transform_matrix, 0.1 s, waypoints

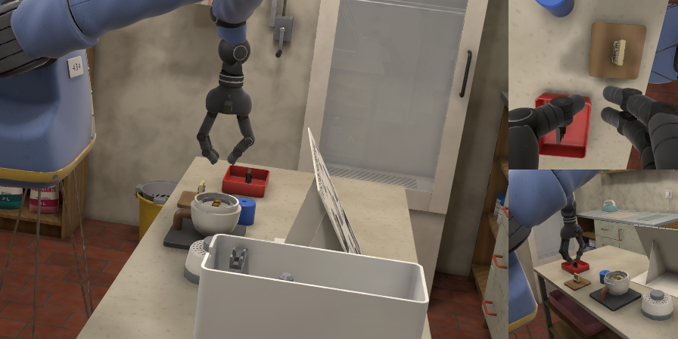R 494 115 889, 1 0 -100, -100 1 -1, 21, tips 0 -22 175, 15 21 177, -15 21 177. Camera 623 -1886 1493, -2 95 -30, 99 6 11
matrix: -0.009 -1.000 0.005 0.494 -1.000 0.009 0.000 0.115 0.000 -0.005 -1.000 0.889; gripper: 0.021; thumb: 0.000 -0.022 0.175; index: 0.015 0.021 0.177; middle: -0.015 0.021 0.177

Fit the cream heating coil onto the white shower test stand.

matrix: 0.000 -1.000 0.006 0.477 -1.000 0.000 -0.003 0.090 0.003 -0.006 -1.000 0.884; gripper: 0.024; thumb: 0.000 -0.025 0.177; index: 0.015 0.024 0.178; middle: -0.015 0.024 0.178
